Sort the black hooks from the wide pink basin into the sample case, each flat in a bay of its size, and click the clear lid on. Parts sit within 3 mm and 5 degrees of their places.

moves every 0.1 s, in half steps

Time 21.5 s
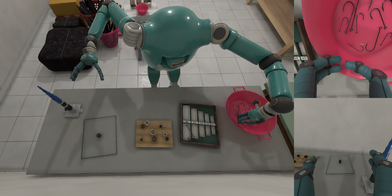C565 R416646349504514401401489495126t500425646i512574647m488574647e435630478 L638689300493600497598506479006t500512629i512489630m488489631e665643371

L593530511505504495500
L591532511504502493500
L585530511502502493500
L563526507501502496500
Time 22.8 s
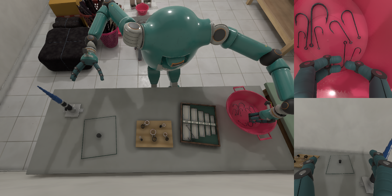C565 R416646349504514401401489495126t500425646i512574647m488574647e435630478 L662701305497600500597503477006t500512629i512489630m488489631e669643379

L505532511
L501526506
L500518502
L500510500
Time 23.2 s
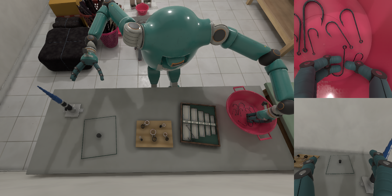C565 R416646349504514401401489495126t500425646i512574647m488574647e435630478 L663706306498600499597502477005t500512629i512489630m488489630e669645381

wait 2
Lt500496501i500504501m500505501
hold
Lt500496501i500504501
Lt500496500i500504500m500504500
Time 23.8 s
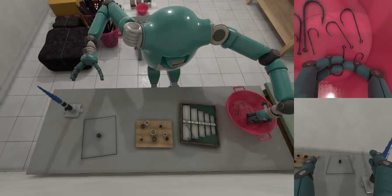C565 R416646349504514401401489495126t500425646i512574647m488574647e435630478 L662706306498600499597502477000t500508629i512493630m488493631e669645381

Lt500500499i500501499m500501499
Lt500498498i500502498m500503498
L500502500i500502499
L500492500
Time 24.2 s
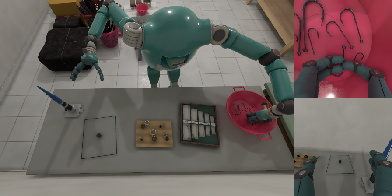C565 R416646349504514401401489495126t500425646i512574647m488574647e435630478 L662706306498600500597502476000t500508629i512494630m488494630e669645381

L500478500
L500464500
L500468500
L500484500
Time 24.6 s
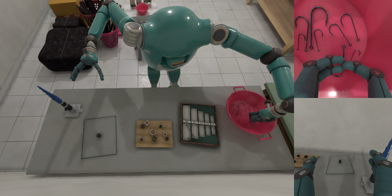C565 R416646349504514401401489495126t500425646i512574647m488574647e435630478 L662700306498600500597502477000t500508629i512494630m488494630e670642381

hold
hold
L485490497
L466478494500500498500
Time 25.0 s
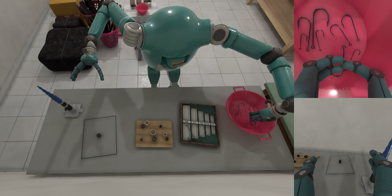C565 R416646349504514401401489495126t500425646i512574647m488574647e435630478 L661699306497600500597502477000t500508629i512494630m488494630e669642381

L442466489493500496500
L421460488486498493500
L410456487482496492500e498488492
L406458486478496493500
